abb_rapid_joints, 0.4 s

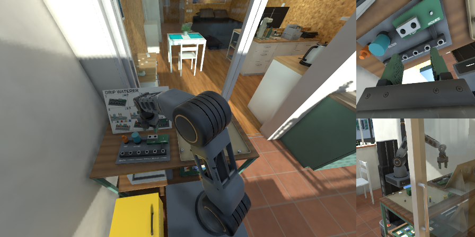R joints -34 23 99 0 58 55, 446 257 171, 1 1 -100, -36 -93 -1, 52. Torso joints 486. Base. Head -7 47. Camera 19 157 693, 68 -8 -73, -12 -99 0
MoveAbsJ [-33.6,22.9,98.6,0.2,57.9,54.8], vmax, fine, tool0;
g_MoveTo 52.0;
Set_torso [485.7];
Set_base [0.0,0.0,0.0];
Set_head [-7.1,47.0];

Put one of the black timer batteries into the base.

MoveAbsJ [-20.8,11.9,120.2,-0.2,47.5,35.6], vmax, fine, tool0;
Set_base [-0.1,0.0,0.0];
